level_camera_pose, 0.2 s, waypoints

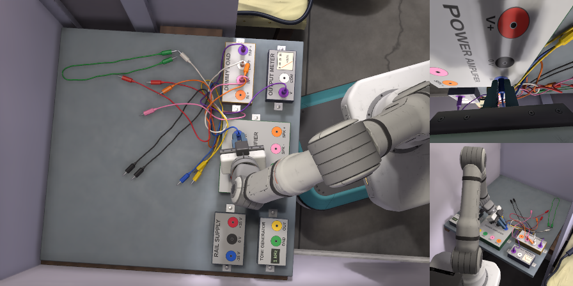R 55 1369 146, -7 76 64, -99 0 -10, 11. Base. Camera 1427, -1 100 10, 100 1 0
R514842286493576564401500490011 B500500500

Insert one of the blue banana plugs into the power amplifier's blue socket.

R514842286493576564401500489026
